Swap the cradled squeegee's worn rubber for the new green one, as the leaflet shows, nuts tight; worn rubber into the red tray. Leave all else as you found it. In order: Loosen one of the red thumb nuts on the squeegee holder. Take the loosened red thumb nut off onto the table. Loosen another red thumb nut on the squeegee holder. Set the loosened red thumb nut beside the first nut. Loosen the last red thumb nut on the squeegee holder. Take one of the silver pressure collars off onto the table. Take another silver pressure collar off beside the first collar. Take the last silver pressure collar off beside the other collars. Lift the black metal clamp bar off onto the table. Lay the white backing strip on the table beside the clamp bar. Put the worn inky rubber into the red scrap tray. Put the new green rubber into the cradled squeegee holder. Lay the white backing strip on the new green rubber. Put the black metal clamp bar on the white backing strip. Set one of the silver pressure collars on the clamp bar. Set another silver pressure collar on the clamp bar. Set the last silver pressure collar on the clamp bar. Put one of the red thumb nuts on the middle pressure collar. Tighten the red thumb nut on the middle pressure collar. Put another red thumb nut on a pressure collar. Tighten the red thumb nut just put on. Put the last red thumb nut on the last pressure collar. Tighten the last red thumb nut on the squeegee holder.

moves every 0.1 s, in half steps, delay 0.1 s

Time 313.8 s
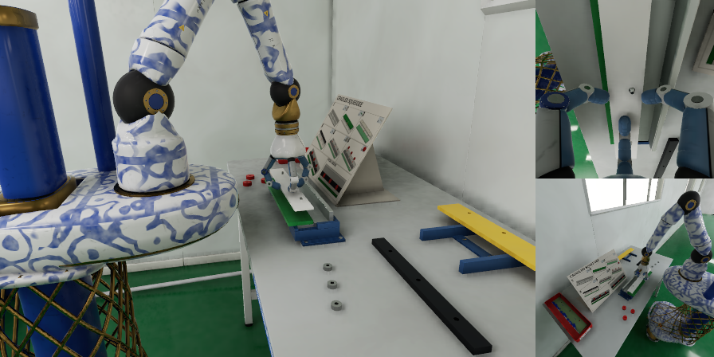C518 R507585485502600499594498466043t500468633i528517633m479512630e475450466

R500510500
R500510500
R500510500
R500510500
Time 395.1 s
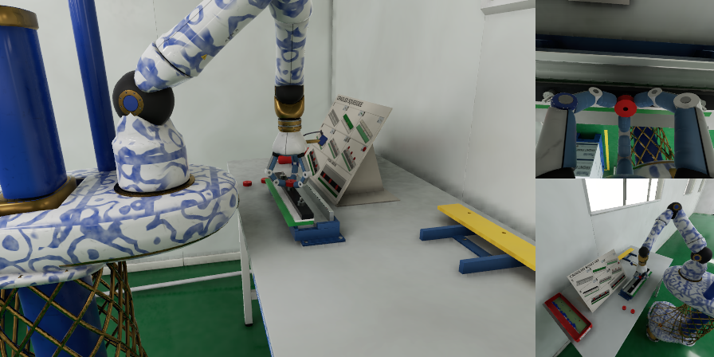C518 R508584491500600500476500403027t500477633i519512633m483509633e502465432

Rt500506497i491495495m507497495
Rt500508496i488493493m511495493
R500498500500514500500t500504498i492495496m507497496
R500498500500538500500
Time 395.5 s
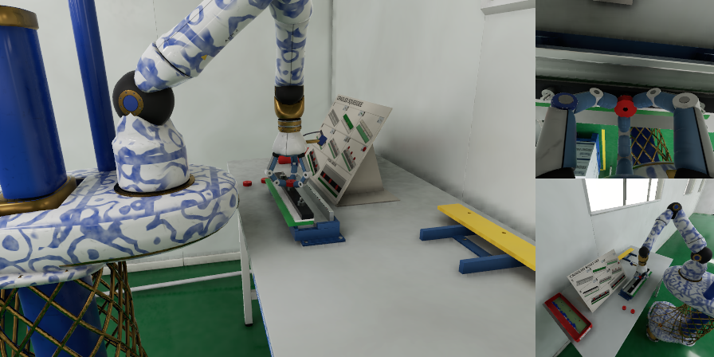C518 R508584491500600500472500404024t500480631i518510632m483509632e502465433

R501498502498566501500
R501498502499594503500i491496495m507496495
R501500502501612502500t500505498i490495494m508496495
R501500502500618500500t500505497i489494493m509495494
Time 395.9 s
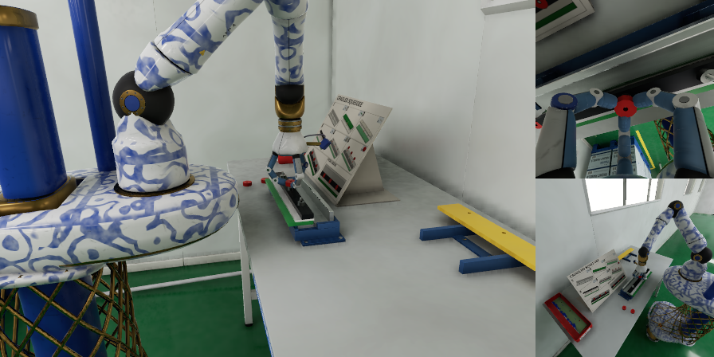C518 R508584491499600500421500439024t500480631i518510632m483509632e499461438

R501500502498618501500t500506497m510495494
R501500502498616501500i488494493
R501500502498616501500
R503500501498618501500i488495493
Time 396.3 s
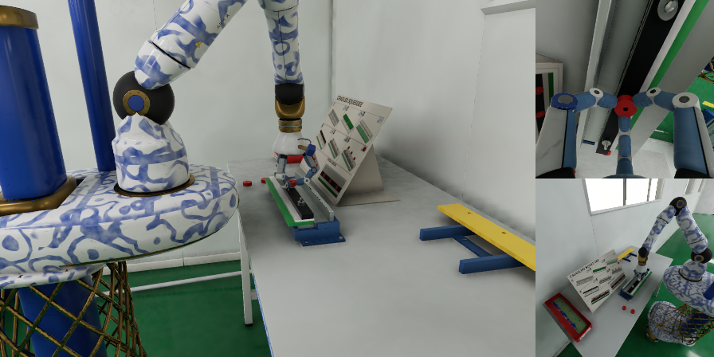C518 R509584491500600500402500520023t500480631i518510632m484509632e493456445

R503500501498618501500
R503500501498618501500
R503500501500618500500
R503500501500618500500
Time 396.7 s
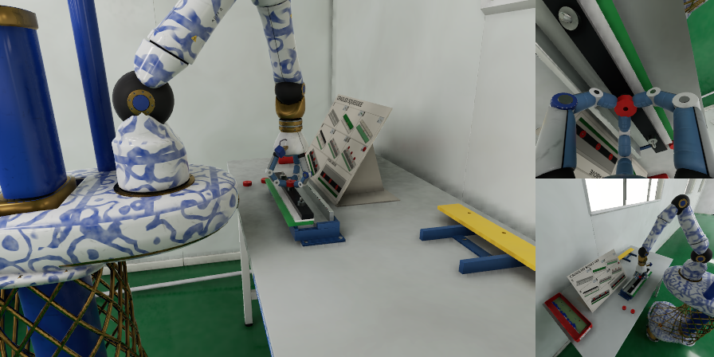C518 R509584491500600500452500588023t500480631i518510632m484509632e488454452

R503500501500618500500
R504500499498618501500
R504500499498618501500
R504500499500616500500
